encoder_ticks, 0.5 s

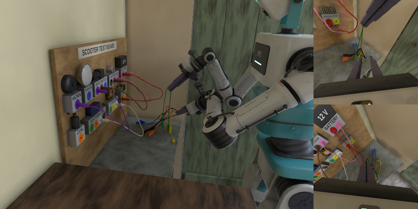R joints 17 25 -4 136 17 -106 70, 493 -292 999, 69 -7 -72, -59 -64 -50, 2. L joints 48 0 -87 96 3 -56 72, 428 -245 892, 56 -64 -52, -63 -74 24, 30. Torso joints 391. Base. Camera 372 908 1320, 15 -93 -33, -98 -17 3
2241,2329,2007,3590,2239,846,2840,2,2593,2046,1057,3137,2079,1410,2867,30,391,0,0,2048

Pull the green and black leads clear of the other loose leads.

2242,2329,2008,3591,2239,846,2840,0,2592,2012,1060,3050,2081,1463,2860,26,391,0,0,2048
